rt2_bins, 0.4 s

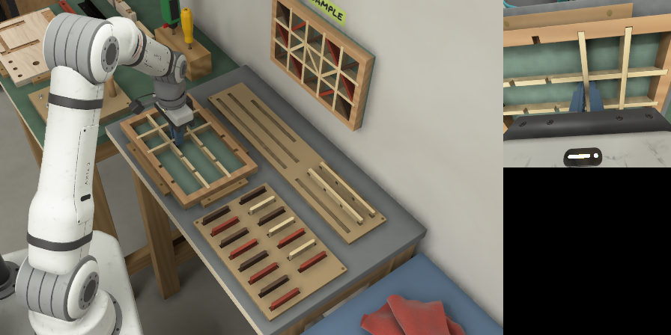R 366 409 16, 0 0 -100, -27 96 0, 7. Camera 195 -602 1049, 23 62 -75, 94 -34 0

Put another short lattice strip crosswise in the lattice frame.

0 128 128 128 128 128 128 212
